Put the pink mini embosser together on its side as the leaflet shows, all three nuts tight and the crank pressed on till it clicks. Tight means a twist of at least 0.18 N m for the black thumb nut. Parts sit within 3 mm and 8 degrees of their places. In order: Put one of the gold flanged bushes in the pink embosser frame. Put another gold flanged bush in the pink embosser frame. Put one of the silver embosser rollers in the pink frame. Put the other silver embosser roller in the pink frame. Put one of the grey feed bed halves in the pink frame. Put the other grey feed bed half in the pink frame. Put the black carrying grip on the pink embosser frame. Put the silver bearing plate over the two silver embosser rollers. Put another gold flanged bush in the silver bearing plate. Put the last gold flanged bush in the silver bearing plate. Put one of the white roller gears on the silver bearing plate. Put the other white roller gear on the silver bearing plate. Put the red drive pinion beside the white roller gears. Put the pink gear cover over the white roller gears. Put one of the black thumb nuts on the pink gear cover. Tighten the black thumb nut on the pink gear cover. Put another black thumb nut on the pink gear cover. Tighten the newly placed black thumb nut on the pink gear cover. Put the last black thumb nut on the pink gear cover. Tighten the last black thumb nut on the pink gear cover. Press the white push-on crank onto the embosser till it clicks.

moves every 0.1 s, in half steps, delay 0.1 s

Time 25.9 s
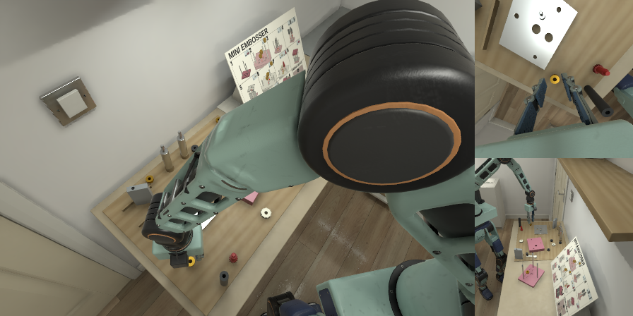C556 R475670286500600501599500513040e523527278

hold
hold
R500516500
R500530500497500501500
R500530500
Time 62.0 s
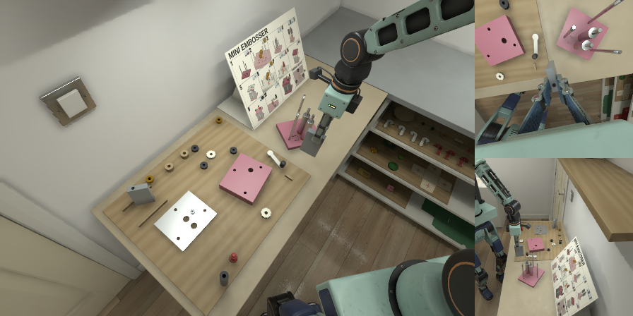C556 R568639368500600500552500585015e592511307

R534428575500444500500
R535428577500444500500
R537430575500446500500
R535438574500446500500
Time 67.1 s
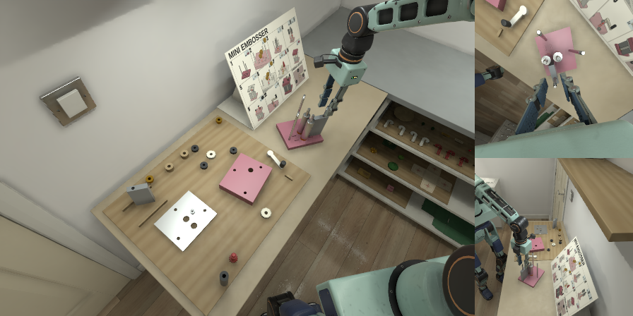C556 R580642399500600500471500596034e605531326

R427470466
R412492458
R405504456
R403506454500502500500
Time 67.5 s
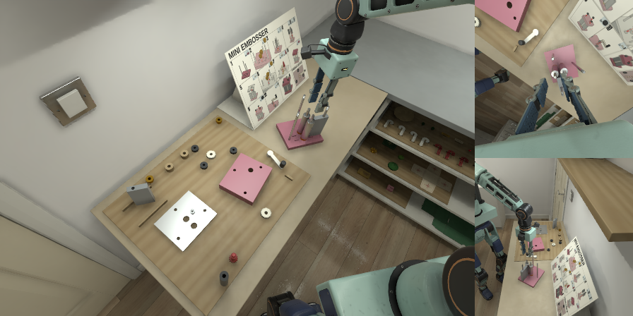C556 R565634392500600500471500596034e598524322

R404508453
R404508453
R403510454e458502501
R405512456
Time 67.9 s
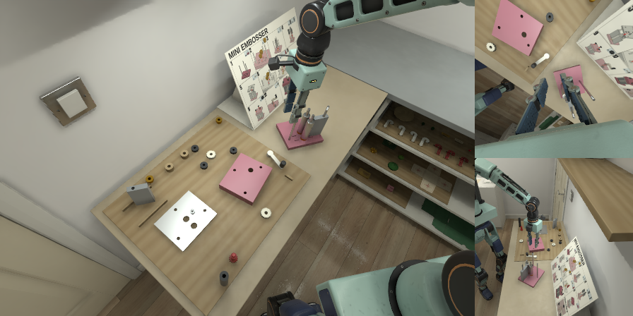C556 R544636382500600501472500596034e587521320

R407512455
R406510454
R404512453500502500500
R403512454
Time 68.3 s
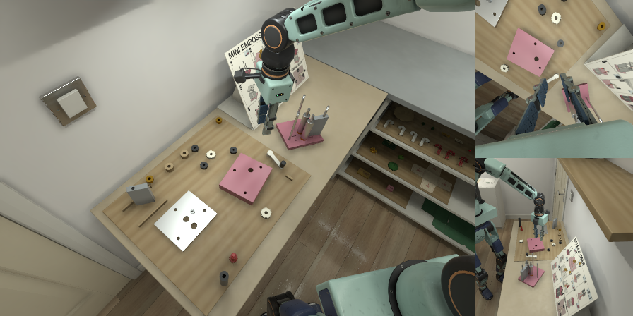C556 R523638371500600500472500596034e577522320

R403512454
R405512456499500502500
R405512456
R406514454
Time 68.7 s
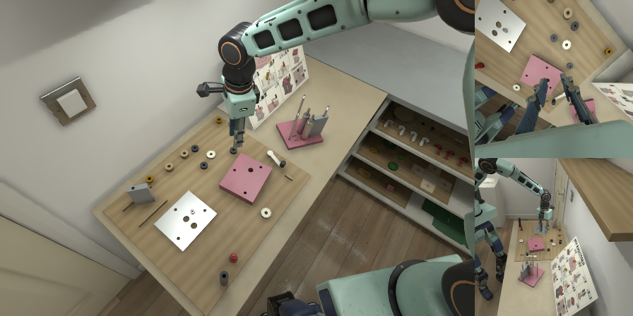C556 R502641361501600500473500596034e564526319

R406512454
R406512454502502501500
R405512456
R405512456
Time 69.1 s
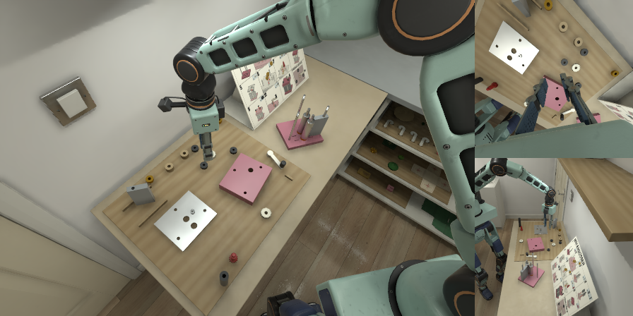C556 R481643350501600500473500596034e550531317

R405512456
R405512456
R406514454
R407514455
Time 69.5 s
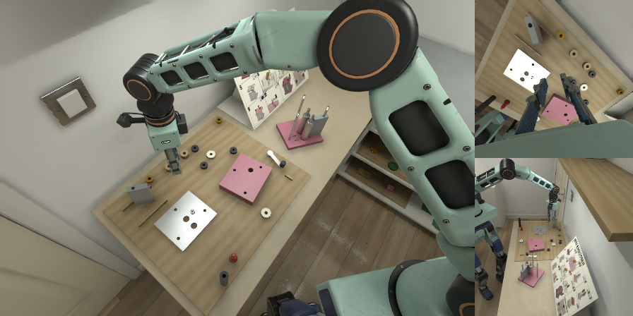C556 R461646340501600500474500596034e535540313

R416514461499502502500
R430514468
R452512478502500501500
R470510484
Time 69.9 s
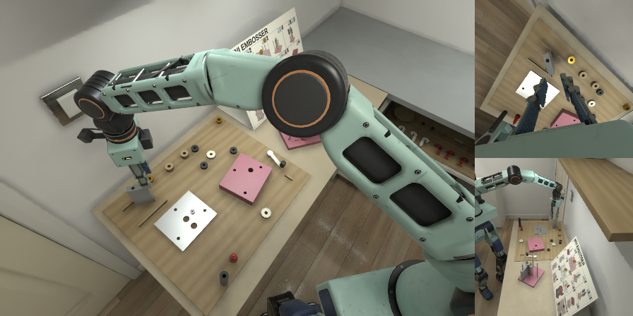C556 R443649331501600499475501597034e522553307

R487504494
R496502499
hold
hold
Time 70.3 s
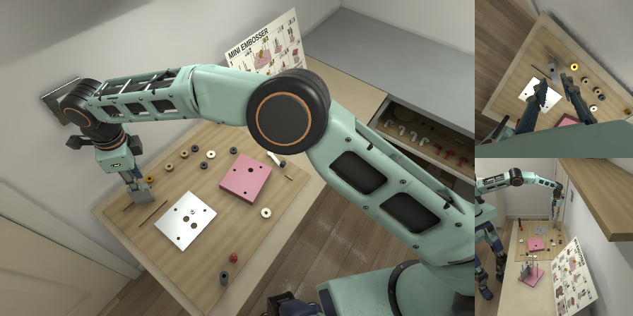C556 R438650329500600500474500597034e519556304

hold
R484504499
R471512497
R476532496
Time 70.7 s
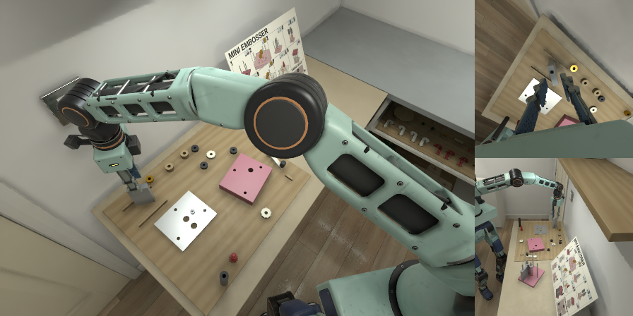C556 R436651329500600500474500597034e518558304

R488544499
R497540501
R498528499
R499514497
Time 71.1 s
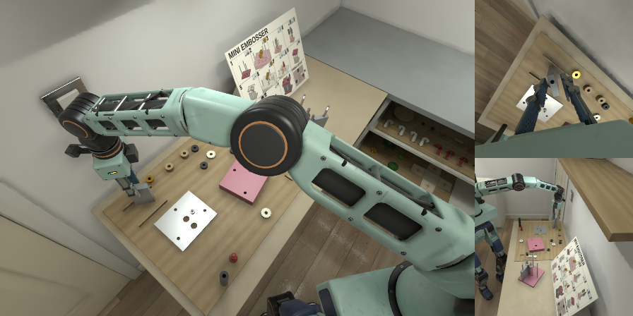C556 R434659329500600500474500597034e514566302

R500504500
hold
R500500500500500500466
hold
hold
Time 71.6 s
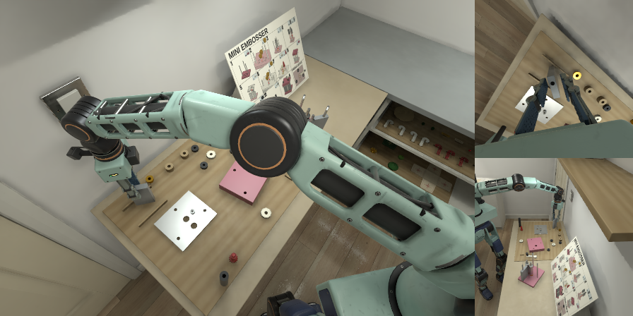C556 R434660329500600500474500597031e514567302

hold
hold
hold
hold
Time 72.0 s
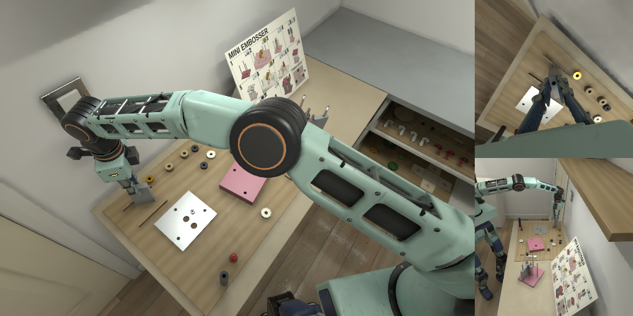C556 R434660329500600500474500597015e514567302

hold
R505474503
R514448507
R537438520e539436524
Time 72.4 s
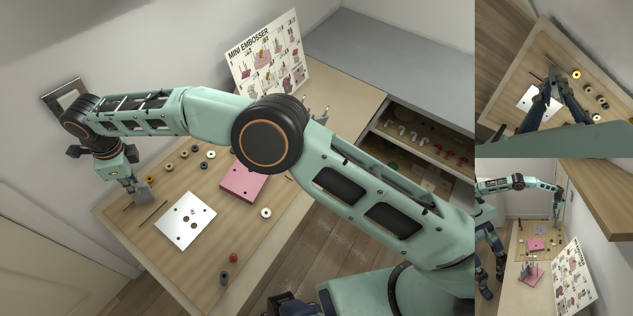C556 R434656329500600500474500597015e515565303

R561448531e556428535
R579458541
R591466544
R593468545500498500500
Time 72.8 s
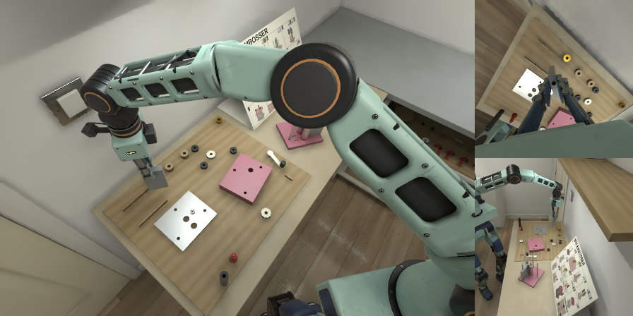C556 R449646336500600501474499597015e525550309

R593470545
R593468545
R590470546
R591470547
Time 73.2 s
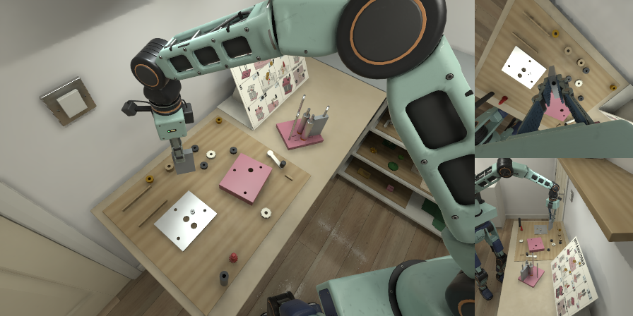C556 R469639347499600501473499596015e541535314

R591470547499498497500
R593470545
R593470545
R591470547
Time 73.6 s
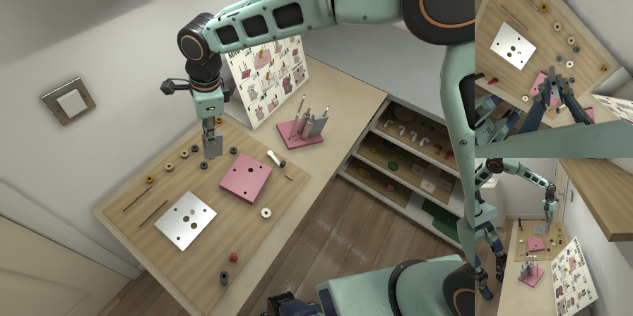C556 R489633357499600501473499596015e556527316

R593468548
R593470545
R593470545
R590470546501498498500
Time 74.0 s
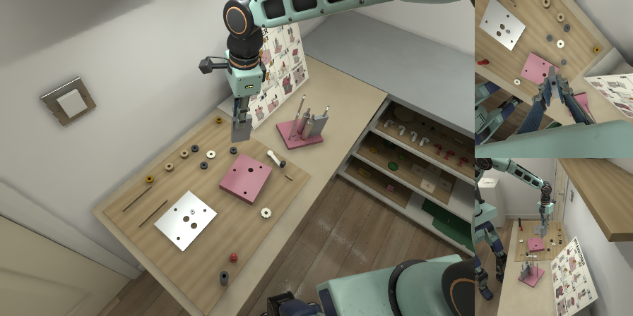C556 R509626367500600501473499596015e569520316

R590470546
R591470547e552492501
R593470548
R593470548
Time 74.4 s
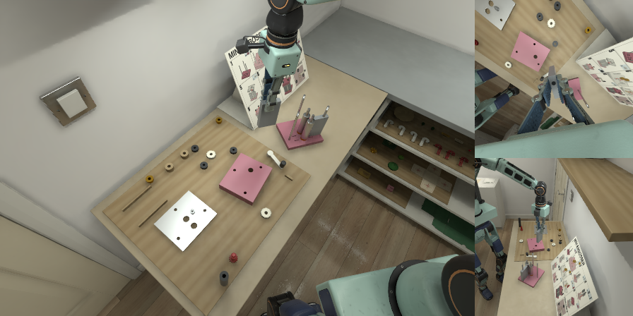C556 R529620378500600502472499596015e580517315

R591472544
R589474543501498498500
R583478541
R566498534
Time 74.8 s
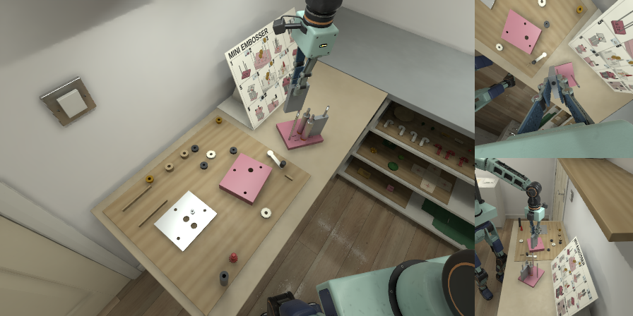C556 R549614388500600502471498596015e590516315

R545522523
R523530513
R508522506
R502514501
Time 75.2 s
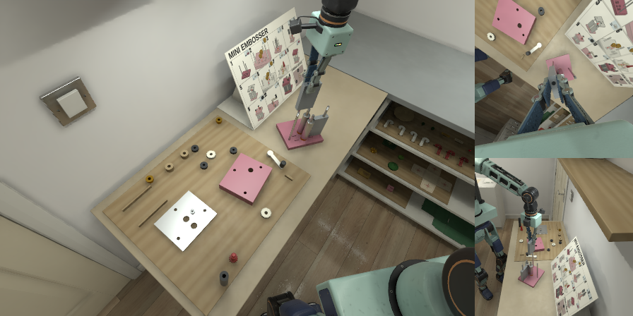C556 R557617392500600502471499596015e594519317

R501508498
hold
hold
hold
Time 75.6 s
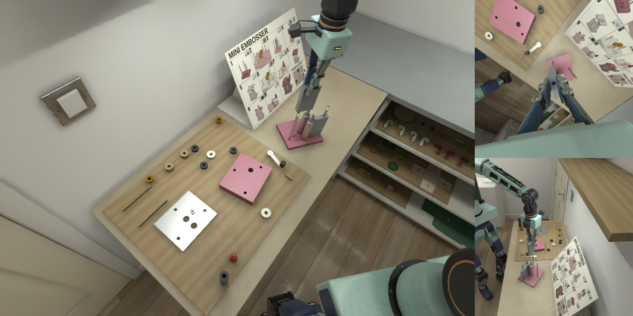C556 R557619392501600502471498596015e594519317

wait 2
R499506502
R497512501
R497514501
R497510501
R497508501
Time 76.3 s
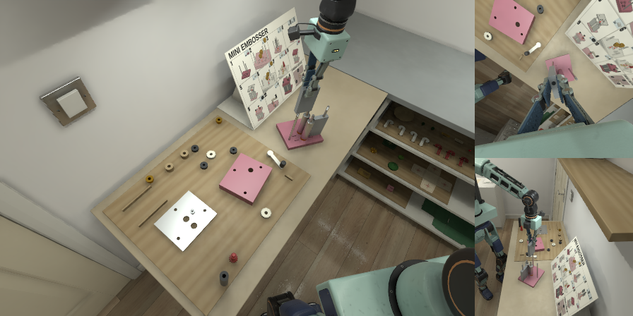C556 R557621392501600502471498596015e594520318

hold
R500502500
hold
hold
R500526500
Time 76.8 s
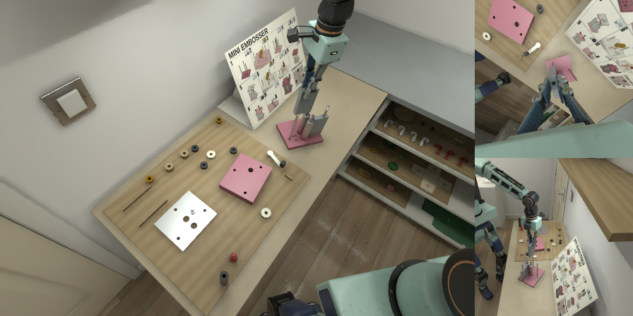C556 R557622393501600502471498596015e593520319

R500554500
R500576500
R500582500
R500586500
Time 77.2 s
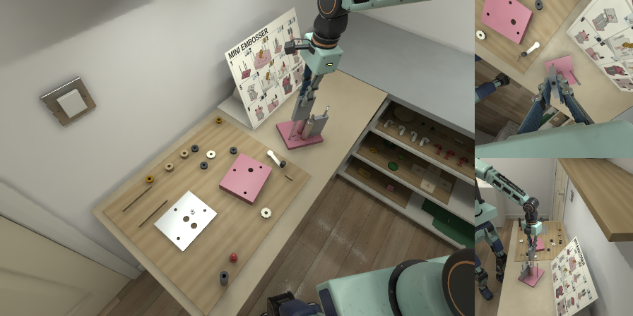C556 R557632393501600502471499596015e593524322

R500586500
R500576500
R500564500
R500544500
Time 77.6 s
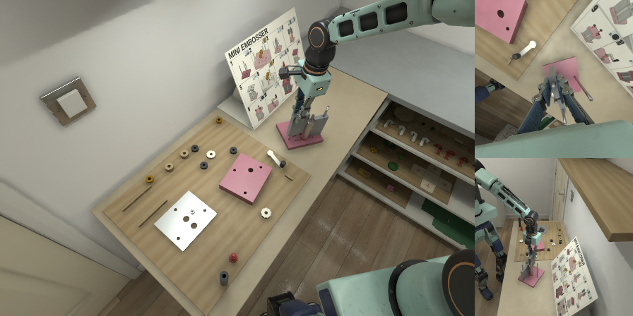C556 R557651393501600502471499596015e592532328

R500526500
R500510500
R500504500
hold
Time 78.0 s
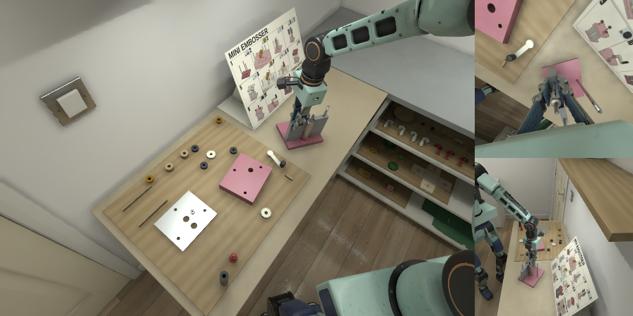C556 R557658393501600502471498596015e591535331

hold
R500500500500500500513
hold
hold
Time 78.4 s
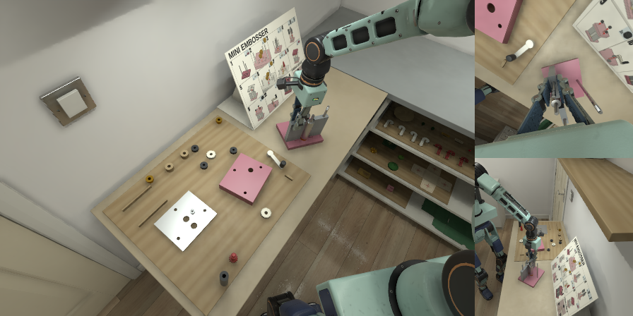C556 R557658393501600502471498596020e591535331

hold
hold
hold
R500472500
R498442499500500500510
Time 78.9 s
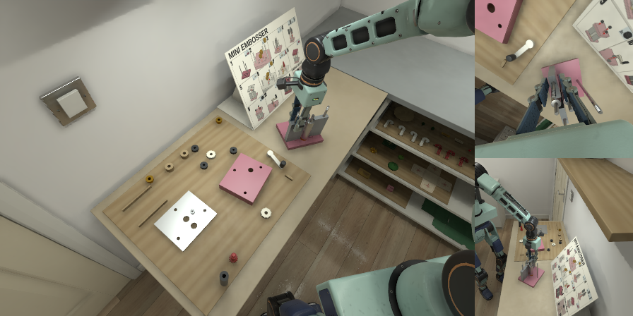C556 R557657393501600502471498596028e591535331

R497418493
R494410487
R488422475
R477444456
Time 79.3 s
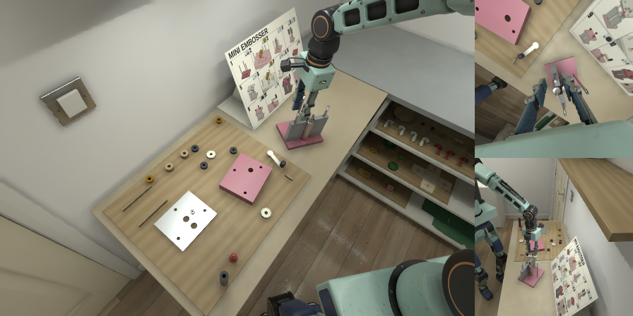C556 R556639391501600503471498596038e592526324

R465474433497498501500
R457496416
R451510407
R452512406498498499500
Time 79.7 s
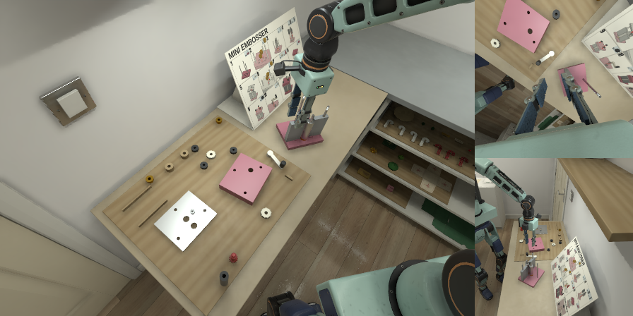C556 R548635375500600502470498595038e590517315

R452512406
R452512406
R452512406
R452512406499498502500e480484472
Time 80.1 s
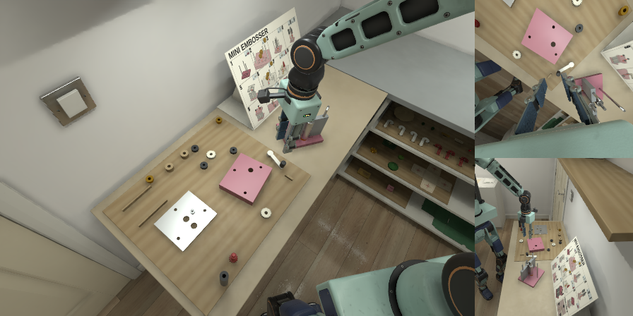C556 R538638354501600502469499595038e584511307

R452512403
R452512406497498501500
R451512405
R452514406
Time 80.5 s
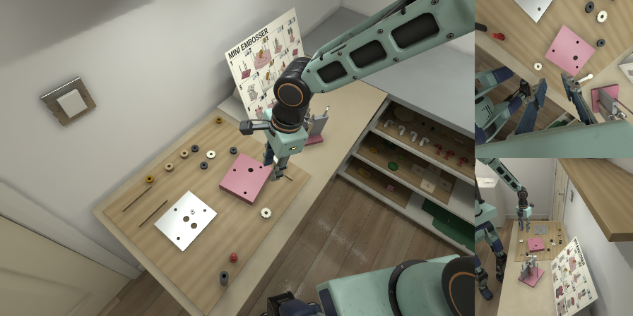C556 R528640333500600502468499595038e579507300

R454512407497498501500
R452512406
R452512406
R452514406500498500500
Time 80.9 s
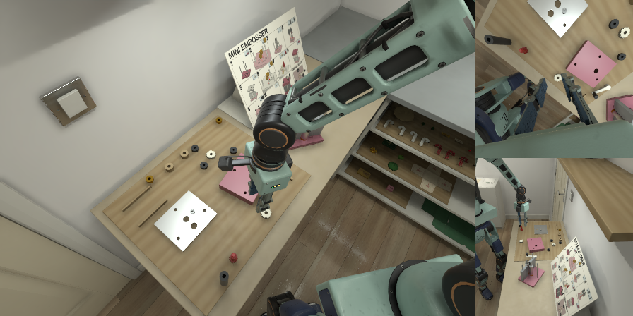C556 R518643312500600501467499594038e571505295

R452512406
R452512406497498501500
R454512407
R455514410
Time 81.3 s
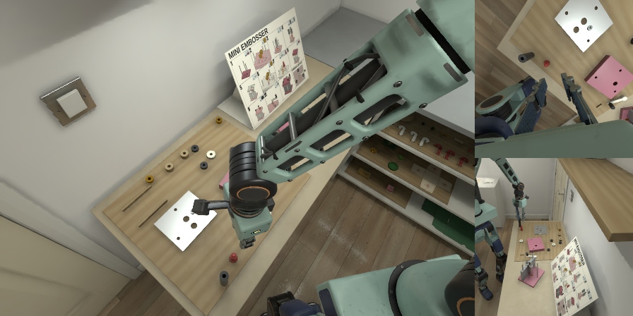C556 R507646291500600501466499594038e561506289

R459514417
R466514429497498501500
R476512450
R484508473
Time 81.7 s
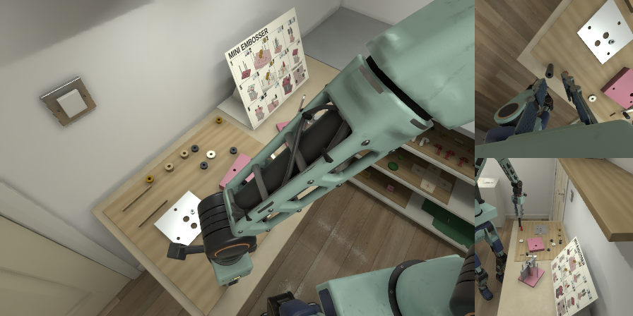C556 R499649274501600500465500594038e551508284

R492504487
R498502496
hold
hold
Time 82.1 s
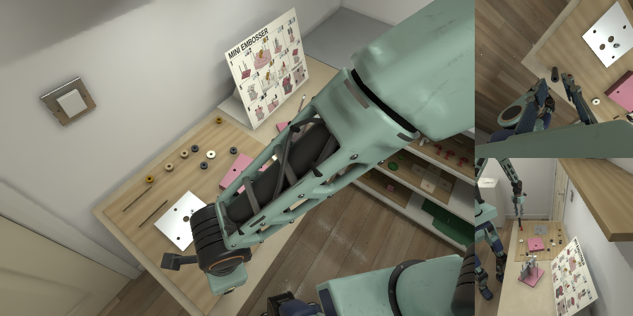C556 R498650272500600500465500594038e548509283

hold
R505514503
R508530506
R508540503
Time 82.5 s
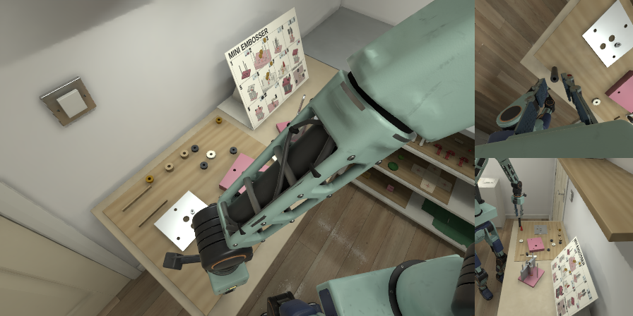C556 R499652272500600500465500594038e547510284

R502542501
R500536500
R500522500
R500510500
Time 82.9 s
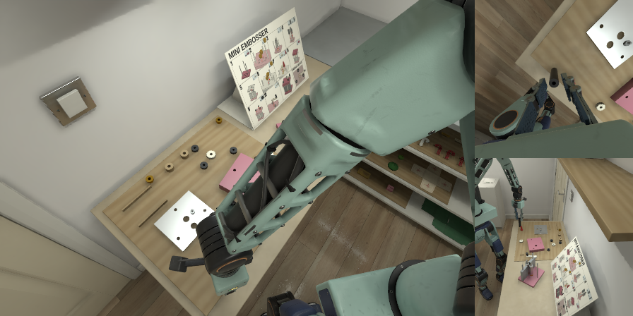C556 R499660273500600499465501594038e541514285

hold
R500500500
R500500500500500500462
hold
hold
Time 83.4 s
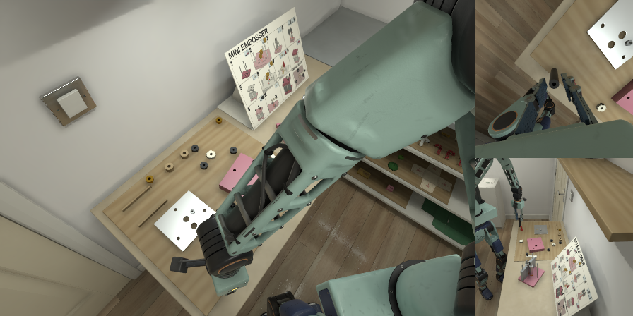C556 R499661273500600500465500594038e540515285

hold
hold
hold
hold
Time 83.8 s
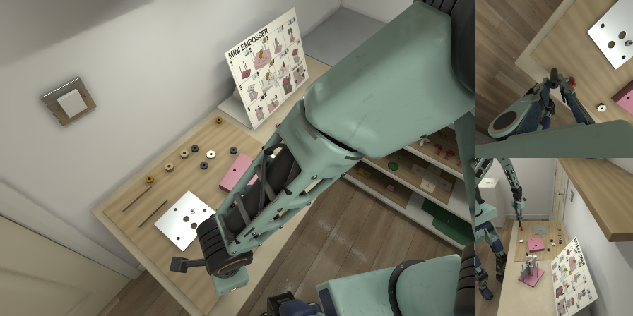C556 R499661273500600500465500594021e540515285

hold
R502472504
R506442513500498500500
R517424533500494500500
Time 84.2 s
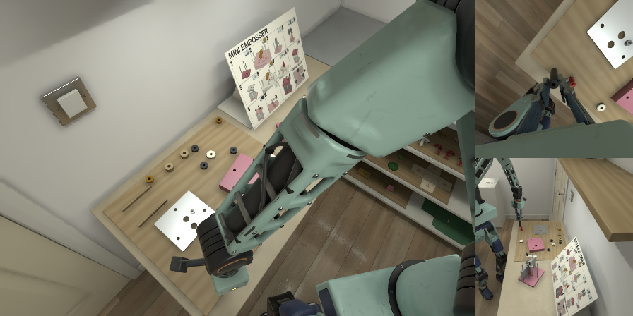C556 R499659273500600500465500594020e542513285

R526422551498492499500
R534434571498488499500
R540452587498486499500
R545468595500486500500
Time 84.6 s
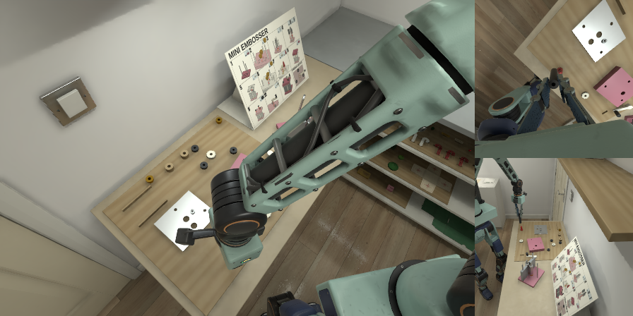C556 R504643283500600500459500591020e559505286

R547474596500486500500
R550476598501484498500
R547476599501484498500
R547478599503486499500
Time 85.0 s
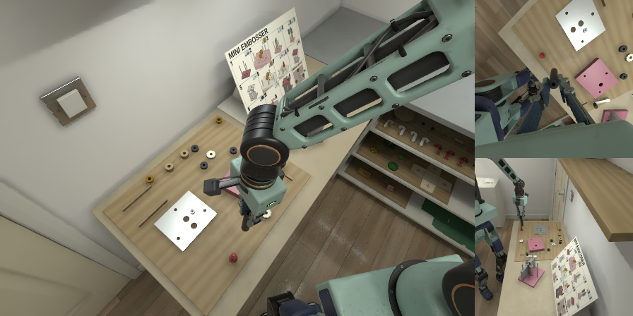C556 R514636304500600499449501586020e572503289

R547478599503486499500
R547476596503484499500
R547476596501484498500
R547476599501486498500
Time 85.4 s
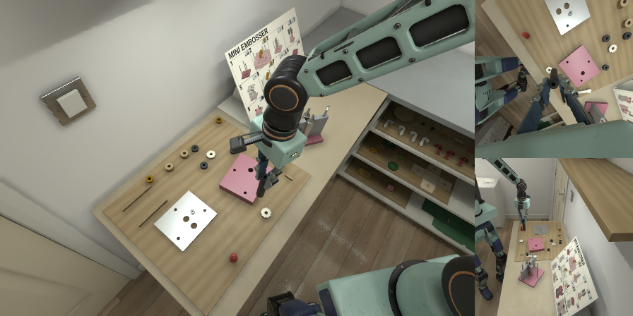C556 R524631326500600500440500580020e580503293

R547478599500486500500
R547478599502484501500e536518536
R548478597503484499500
R547478596503486499500
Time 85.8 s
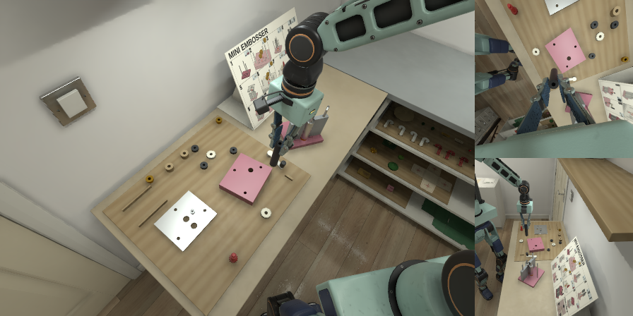C556 R534626348500600499431500572020e588506300

R545478595501486498500
R547478596501486498500
R547478599502486501500
R547478599502484501500
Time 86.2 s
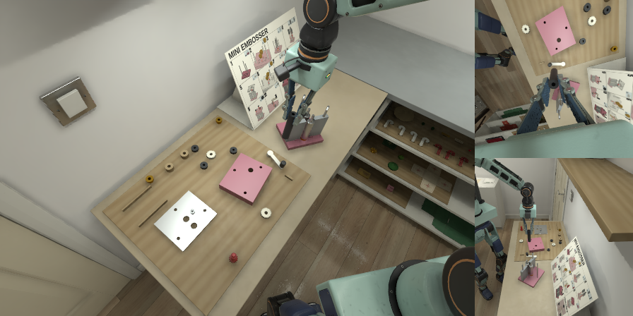C556 R544621369500600499423501564020e593512309

R547478596503484499500
R547480596503486499500
R547482596501486498500
R547484596501486498500
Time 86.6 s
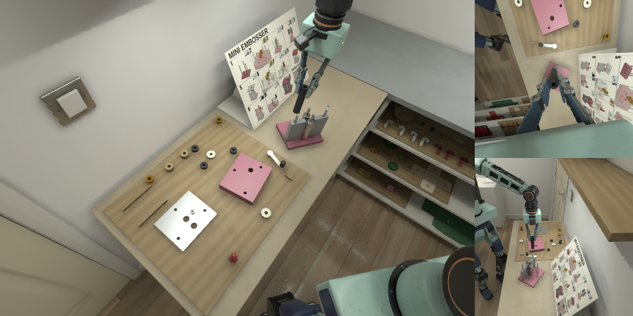C556 R554616390500600500416500555020e597521319

R543490591503486499500
R535508574503488499500
R525526553503492499500
R512532529503496499500
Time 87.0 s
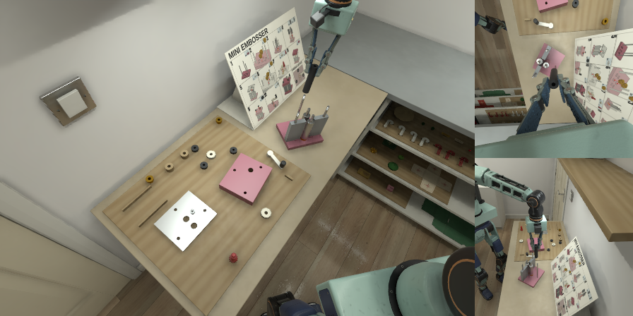C556 R563614409500600499411500546020e597534330

R502524511
R499514502
R498508499
hold
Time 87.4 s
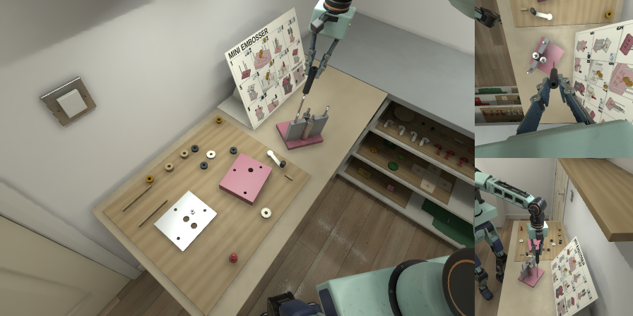C556 R564620413500600501410500544020e596538332

R500500500
hold
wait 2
R500506500
R498512499
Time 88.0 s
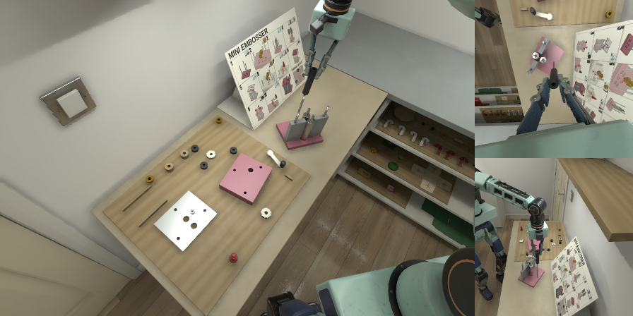C556 R564620413500600501410500544020e597538332

R499514497
R499510497
R498508499
R498506499
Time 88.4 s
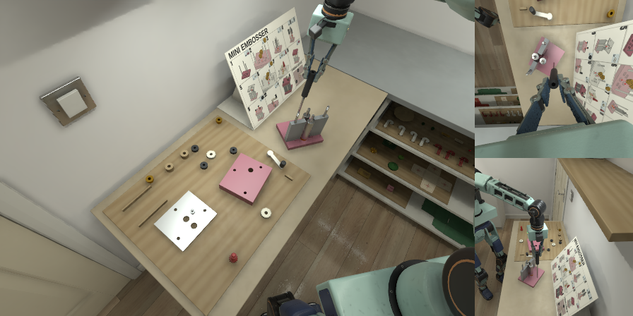C556 R564623413500600501410500544020e597538333

R500504500
hold
hold
R500526500
R500554500
